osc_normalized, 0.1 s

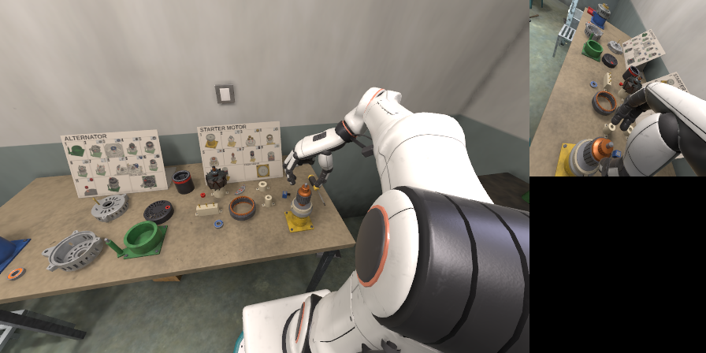R 448 -79 239, 2 0 -100, 43 91 1, 64, tips 22 23 177, 33 108 178, 8 109 178, -14 59 83, -31 58 74. Base. Camera 23 141 655, 74 -13 -66, -17 -98 0

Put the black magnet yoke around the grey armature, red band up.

[0.063, 0.108, 0.045, -0.001, -0.005, -0.017, -0.36, -0.001, -0.031, 0.000, 0.000, 0.031, 0.000, 0.000, 0.031, 0.000, 0.000, -0.003, 0.019, 0.000, -0.002, 0.009, 0.000, 0.000, 0.000]
